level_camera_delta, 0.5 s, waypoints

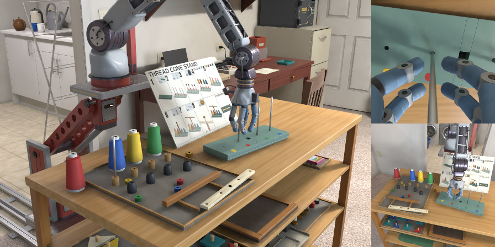R 201 481 1374, 0 100 -1, 66 1 75, 20, tips 18 -18 147, 18 18 147, -18 17 147, -18 -18 147. Base. Camera 564, 0 32 95, 100 0 0

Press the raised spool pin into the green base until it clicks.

R498517500500500500501t500500500i500500500m500500500r500500500 B500500500
